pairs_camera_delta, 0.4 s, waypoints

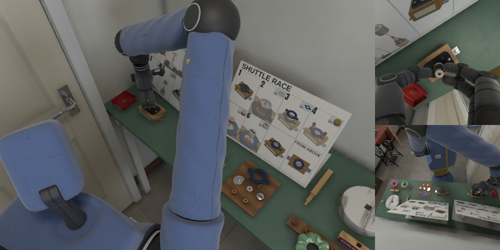R -164 -105 1237, 7 65 76, 12 75 -65, 22, tips 0 -23 158, 15 22 160, -15 21 160. Base. Camera 930, -6 -65 -76

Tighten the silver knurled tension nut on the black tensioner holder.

position x=-2 y=+1 z=-1 rotation rx=-3.4 ry=-32.6 rz=-38.1 grip=-1 thumb thumb_x=+0 thumb_y=+0 thumb_z=+0 index index_x=+0 index_y=+0 index_z=+0 middle middle_x=+0 middle_y=+0 middle_z=+0 | base forward=+0 left=+0 turn_left=+0.0
